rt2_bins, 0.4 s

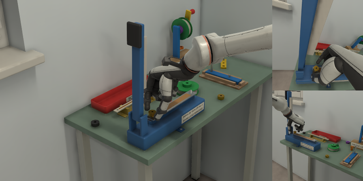R 539 -131 99, 22 26 -94, 78 -63 1, 27, tips 21 33 177, 22 100 178, 8 61 105, -14 57 94, -30 56 85. Camera 23 1018 831, 40 -79 -46, -90 -43 -4

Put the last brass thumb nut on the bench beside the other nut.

0 128 128 128 128 128 128 223 128 133 128 128 122 128 128 128 128 128 128 128 128 128 128
